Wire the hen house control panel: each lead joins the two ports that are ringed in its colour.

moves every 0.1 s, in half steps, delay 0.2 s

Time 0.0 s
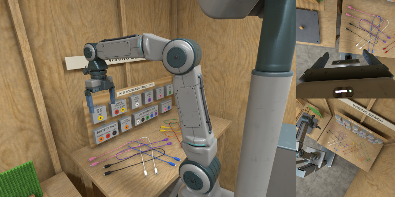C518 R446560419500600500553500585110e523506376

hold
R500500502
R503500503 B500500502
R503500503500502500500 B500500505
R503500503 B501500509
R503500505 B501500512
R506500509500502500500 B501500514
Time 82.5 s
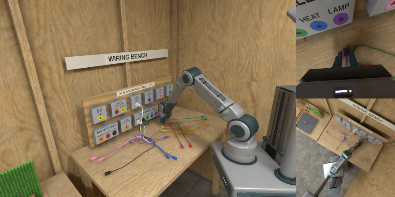C518 R520659576474588540584500554021e561545496

R499506502
R499504502
R499506502
R497506503
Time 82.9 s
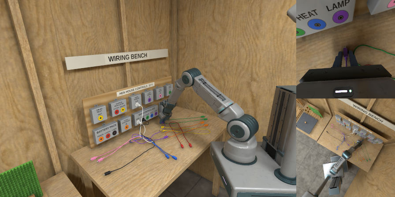C518 R520661577474588540584500554021e561546497

R500500500
hold
hold
hold
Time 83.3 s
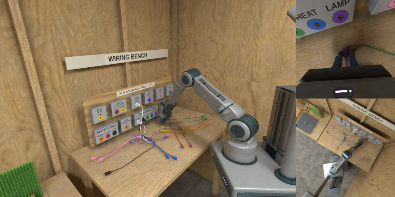C518 R520661577474588540584500554021e561546497

hold
hold
R500500500500500500479
hold
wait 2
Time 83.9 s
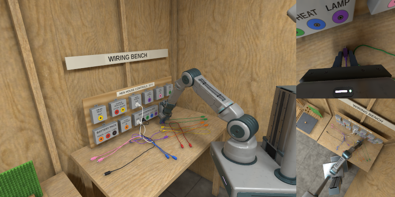C518 R520661577474588540584500555016e561546497

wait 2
R500482500
R500464500
R500438500
R500424498
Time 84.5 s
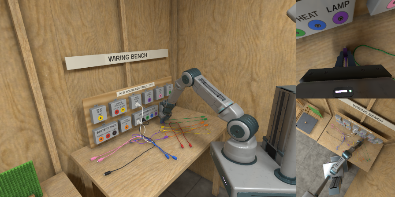C518 R520659577474588540584500555011e561546497

R502406500502498501500
R506404499505494503500
R516420500510484508500
R521450503517474512500
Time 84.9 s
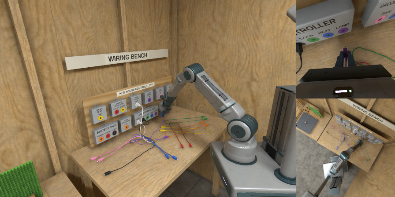C518 R520643577473587540583500555011e562538490

R514494515518472514500
R498530525516476513500
R479550530508486508500
R473550532
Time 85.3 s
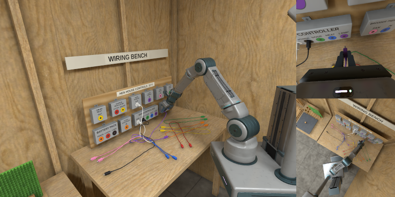C518 R522637579458580544572500569011e582532497

R473538525
R480530518
R490516511
hold
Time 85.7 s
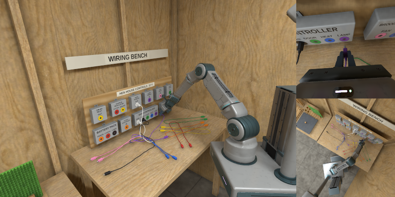C518 R517645584456578544570500571011e582541505

hold
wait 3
R497500503
R493500506
R489498507
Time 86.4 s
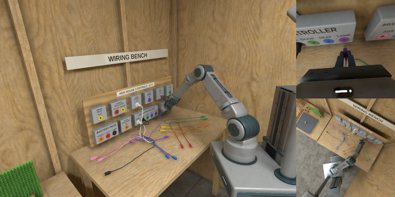C518 R517646585456578544571500571011e581542505

R489498507
R489500507
R492502510
R492500510
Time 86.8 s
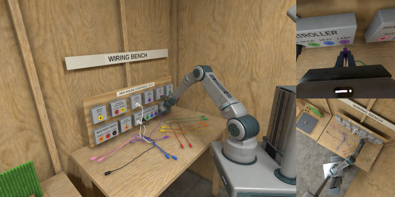C518 R515646586456578544571500571011e578543505

R492498508
R490498509
R492500508
R492500508
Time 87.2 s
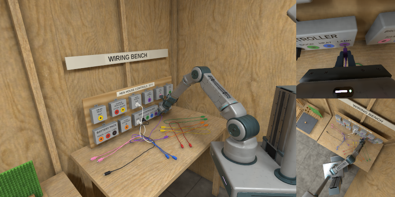C518 R513646588456578544571500571011e576544505

R492500508
R488500511
R489500513
R485500514
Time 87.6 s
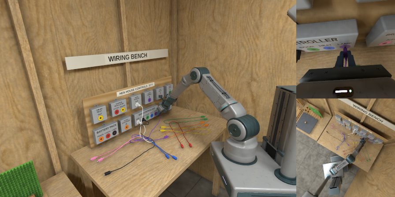C518 R512646589456579544571500571011e574545505

R485500516
R485500516
R482500519
R499504502500500500500
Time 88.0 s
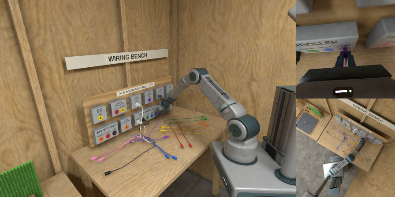C518 R511646590456579543570500571011e573547505

R497502503
hold
R497502503
hold
